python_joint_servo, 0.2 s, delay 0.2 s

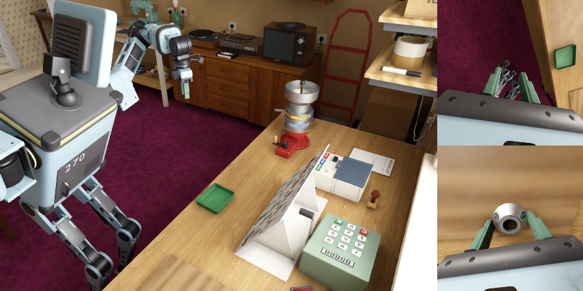R joints 106 72 -97 75 91 -72 4, 488 -570 780, -1 0 -100, 0 -100 0, 66. L joints 46 121 2 123 126 -91 74, 324 409 1101, 0 0 -100, 70 -71 0, 36. Torso joints 387. Base. Camera 963 -634 1687, -35 74 -58, 91 41 -3
right.servo_j([1.855, 1.251, -1.691, 1.314, 1.588, -1.251, 0.066])
right.gripper.move(0.066)
left.servo_j([0.802, 2.108, 0.033, 2.153, 2.203, -1.580, 1.284])
left.gripper.move(0.036)
torso.move(0.387)
base.move(0.000, 0.000, 0.000)

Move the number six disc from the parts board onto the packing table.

right.servo_j([2.019, 1.320, -1.746, 1.487, 1.575, -1.353, 0.168])
right.gripper.move(0.056)
left.servo_j([0.809, 2.112, 0.037, 2.149, 2.209, -1.586, 1.281])
torso.move(0.384)
